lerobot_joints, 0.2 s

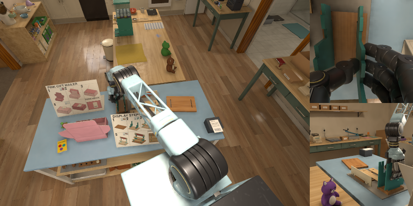R joints -7 90 -1 42 8 47 -72, 931 120 120, 2 7 -100, 28 96 7, 0, tips 0 -13 175, 30 10 178, 0 10 178, -30 10 178. Torso joints 873. Camera 7 172 1215, 53 -26 -81, -43 -90 0
{"j1.pos": -7.1, "j2.pos": 89.6, "j3.pos": -1.5, "j4.pos": 42.5, "j5.pos": 7.5, "j6.pos": 46.7, "j7.pos": -71.7, "grip.pos": 0, "thumb_x.pos": 0.0, "thumb_y.pos": -13.2, "thumb_z.pos": 175.2, "index_x.pos": 30.3, "index_y.pos": 10.3, "index_z.pos": 177.8, "middle_x.pos": 0.0, "middle_y.pos": 10.3, "middle_z.pos": 177.8, "ring_x.pos": -30.3, "ring_y.pos": 10.3, "ring_z.pos": 177.8, "t1.pos": 872.6}

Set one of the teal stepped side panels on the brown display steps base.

{"j1.pos": -7.3, "j2.pos": 85.4, "j3.pos": -1.8, "j4.pos": 46.8, "j5.pos": 8.0, "j6.pos": 46.6, "j7.pos": -72.0, "grip.pos": 0, "thumb_x.pos": 0.0, "thumb_y.pos": 6.7, "thumb_z.pos": 165.3, "index_x.pos": 30.3, "index_y.pos": -1.4, "index_z.pos": 172.9, "middle_x.pos": 0.0, "middle_y.pos": -1.4, "middle_z.pos": 172.9, "ring_x.pos": -30.3, "ring_y.pos": -1.4, "ring_z.pos": 173.0, "t1.pos": 872.3}
